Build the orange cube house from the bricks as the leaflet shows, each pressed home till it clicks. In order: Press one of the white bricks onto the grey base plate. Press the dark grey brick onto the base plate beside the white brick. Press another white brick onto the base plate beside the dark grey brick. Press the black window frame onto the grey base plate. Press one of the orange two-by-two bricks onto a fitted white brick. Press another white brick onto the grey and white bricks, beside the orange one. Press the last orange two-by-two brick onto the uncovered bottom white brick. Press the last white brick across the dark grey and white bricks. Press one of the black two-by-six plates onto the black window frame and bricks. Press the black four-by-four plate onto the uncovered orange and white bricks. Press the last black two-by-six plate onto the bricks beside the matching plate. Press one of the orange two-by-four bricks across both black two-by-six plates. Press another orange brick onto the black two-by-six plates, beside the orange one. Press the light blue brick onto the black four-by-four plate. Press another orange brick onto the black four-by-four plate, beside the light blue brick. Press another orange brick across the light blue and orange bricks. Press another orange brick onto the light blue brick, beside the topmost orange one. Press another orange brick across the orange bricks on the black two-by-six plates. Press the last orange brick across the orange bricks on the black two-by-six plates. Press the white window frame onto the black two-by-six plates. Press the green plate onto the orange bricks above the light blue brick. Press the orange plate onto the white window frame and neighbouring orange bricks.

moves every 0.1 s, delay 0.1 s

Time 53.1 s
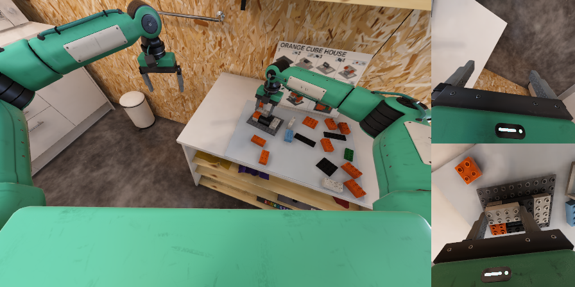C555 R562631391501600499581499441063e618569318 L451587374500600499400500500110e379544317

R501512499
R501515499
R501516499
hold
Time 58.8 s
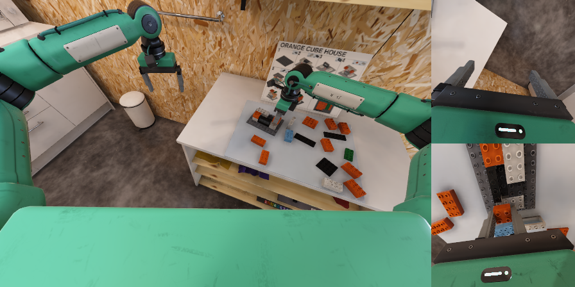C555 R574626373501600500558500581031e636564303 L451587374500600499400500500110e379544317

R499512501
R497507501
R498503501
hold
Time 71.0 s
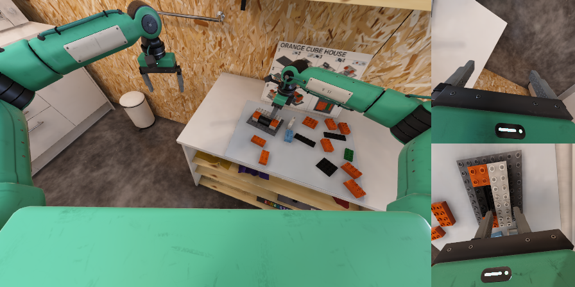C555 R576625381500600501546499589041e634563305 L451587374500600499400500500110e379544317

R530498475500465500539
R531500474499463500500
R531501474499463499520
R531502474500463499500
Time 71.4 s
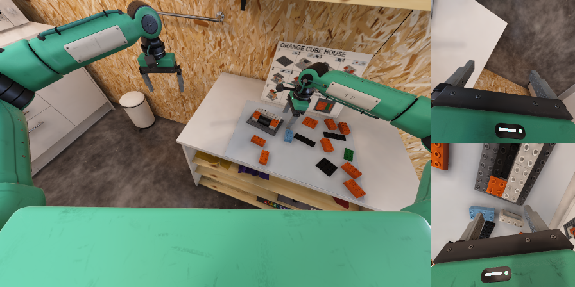C555 R589625371500600500494500600091e644562293 L451587374500600499400500500110e379544317

R531503473500462499500
R531507473499462499500
R529511475499464499500e514497474
R523515481500472499500e510498480
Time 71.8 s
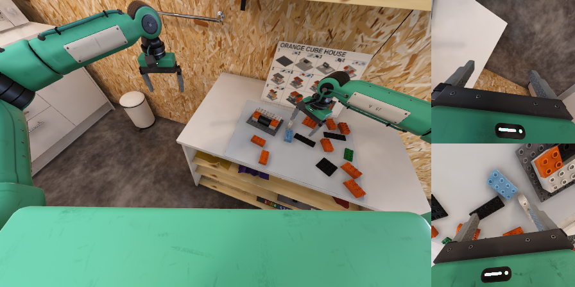C555 R603628359501600500440501580101e652561279 L451587374500600499400500500110e379544317

R516516487500481499500
R508510493500490500500
hold
hold
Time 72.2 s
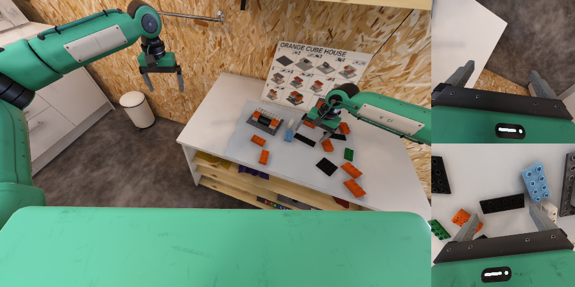C555 R609633354501600500422501563101e654561275 L451586374500600499400500500110e379544317

hold
hold
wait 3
R498511500
R498521500
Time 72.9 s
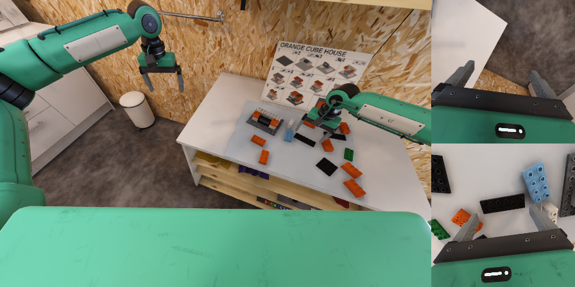C555 R609635355501600500422501563101e654562275 L451586374500600499400500500110e379544318

R499517499
R500507499
hold
R499499499
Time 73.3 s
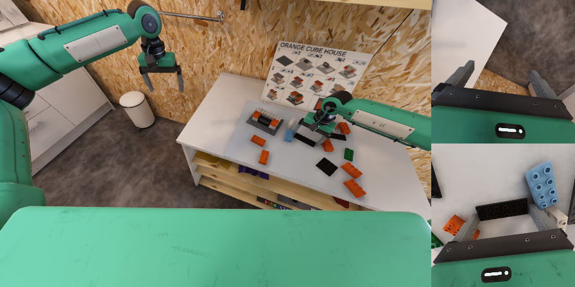C555 R609640355501600500422501563101e654563276 L451586374500600499400500500110e379544318

hold
hold
R499499499500500500460
R499499499500500500460
R500499499500500499460
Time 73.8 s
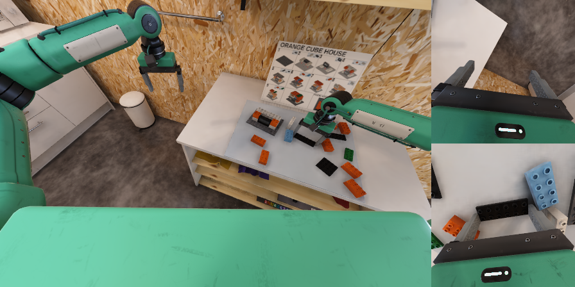C555 R609640355501600500422501563095e654563276 L451587374500600499400500500110e379544317

R500499499500500499490
R499499499500500500490
R499499499500500500490
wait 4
R500486499
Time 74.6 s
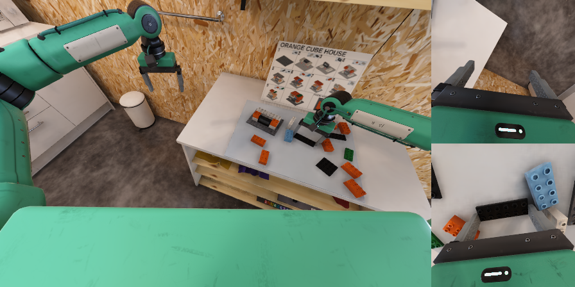C555 R609640355501600500422501563095e654563276 L451587374500600499400500500110e379544317

R498473501500502500500
R488467506500511500500
R476468512500521500500
R466478519500530500500
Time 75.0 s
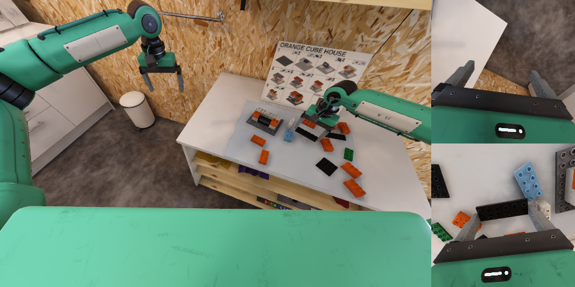C555 R604627358501600500434501575095e652561280 L451586374500600499400500500110e379544318

R460488522500536500500e480499537
R458494523500538500500
R458496523501538500500
R458497522501538500500
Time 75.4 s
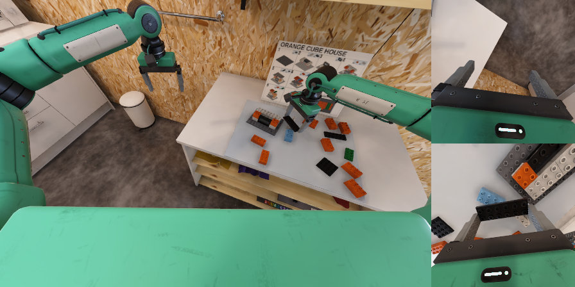C555 R586624368501600499485501599095e643561295 L451586374500600499400500500110e379544317

R459498522501538500500
R458500523500538500500
R460502522500537500500
R469504517501529500500
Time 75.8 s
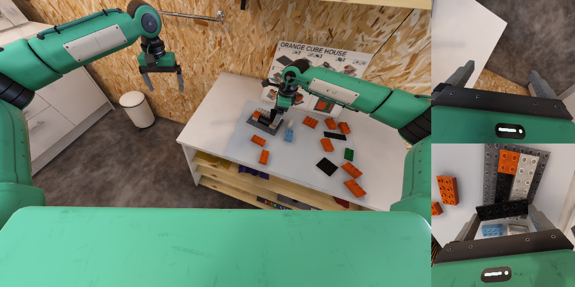C555 R568624378502600498542501591095e629563310 L451586374500600499400500500110e379544317

R479505511501520500500
R490503505501511500500
R497501501
hold
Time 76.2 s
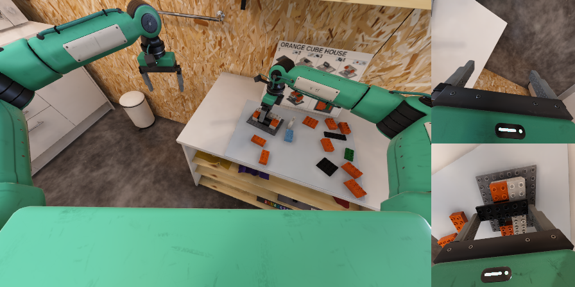C555 R562626382502600499558499581095e624565313 L451586374500600499400500500110e379544317

hold
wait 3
R501499498
hold
hold
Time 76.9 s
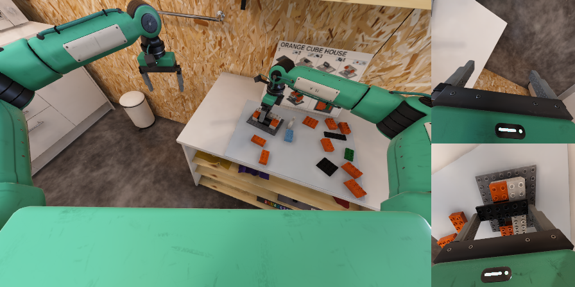C555 R562626382502600500558499581095e625565313 L451586374500600499400500500110e379544317

hold
R500502499
R500505499
hold
R501500499
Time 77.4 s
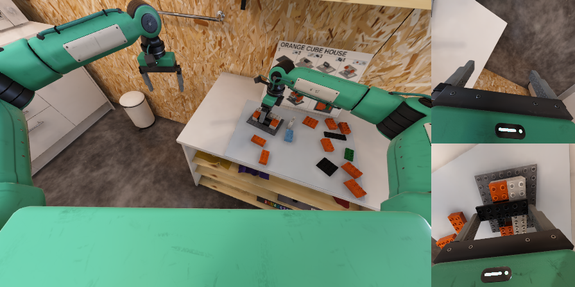C555 R562628382502600499558500581095e625566313 L451586374500600499400500500110e379544317

hold
R500500501
R498500501
R497499499
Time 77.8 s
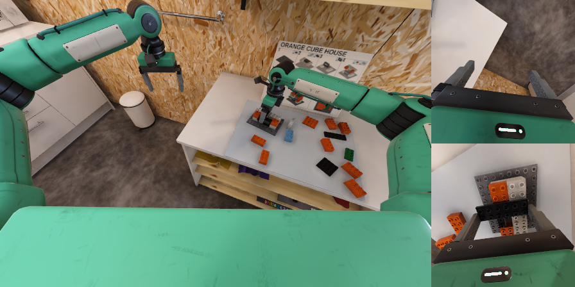C555 R563628382502600499558500581095e624566314 L451586374500600499400500500110e379544317

R498500497
hold
R501500497
R502500498
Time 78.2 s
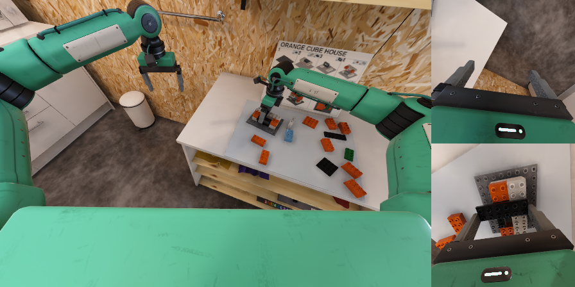C555 R562628381502600500558499582095e625566313 L451586374500600499400500500110e379544317

R501502499
R501504500499501500500
R501506499
R501509499498500500500
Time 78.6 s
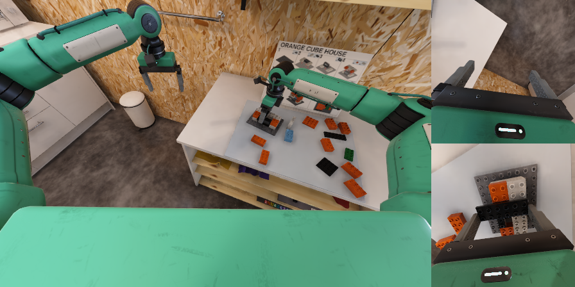C555 R562628382501600500558500581095e625566314 L451586374500600499400500500110e379544318

R501512499
R501512498e497502502
R501511498
hold
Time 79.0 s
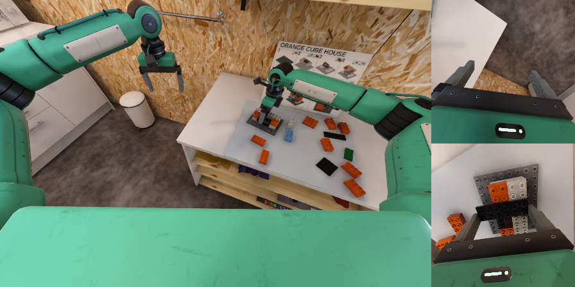C555 R562629382501600499558500582095e624566314 L451586375500600499400500500110e379544318

hold
hold
R501506499
R500501499500500500513
R500500499
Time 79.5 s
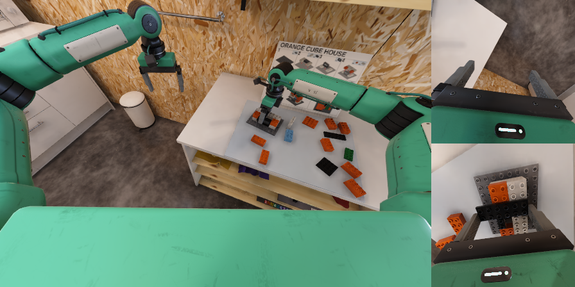C555 R562629382501600499558500581095e624565314 L451587375500600499400500500110e379544318

hold
hold
hold
hold
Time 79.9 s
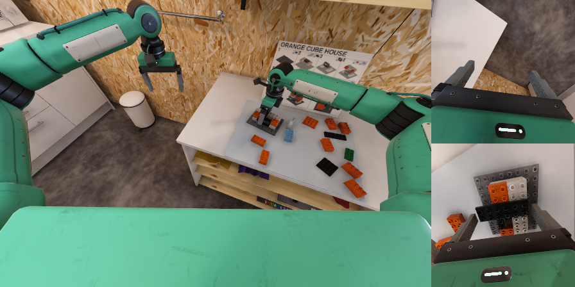C555 R562629381501600499558500581108e624565314 L451586374500600499400500500110e379544317

hold
R500491499
R502484497
R512483486500502500500
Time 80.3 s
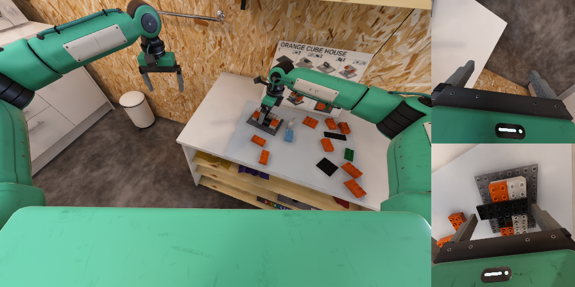C555 R563626381501600499558500581108e625564313 L451586374500600499400500500110e379544317

R523486473500504500490
R531493465500505500500
R535501461500505500481
R536505459500506500500
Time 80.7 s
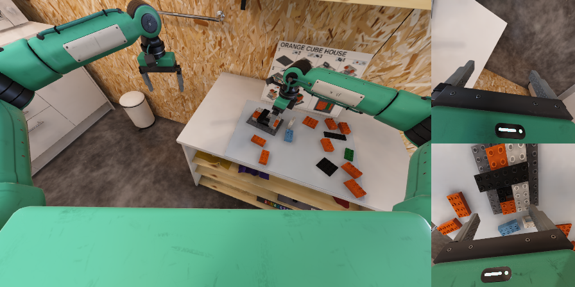C555 R575623367501600499563500577088e639562300 L451586374500600499400500500110e379544317

R536506459500506500490
R535506459499505500500
R535505459499505500500
R536504459500506500500
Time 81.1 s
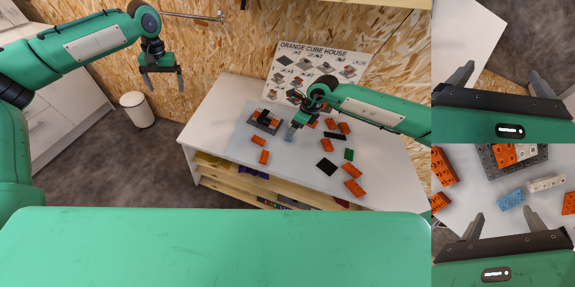C555 R591626349501600499570500571078e652562280 L451586374500600499400500500110e379544317

R535505459500506500500
R535505460500506500500
R535506460500506500500
R535508460500506500500
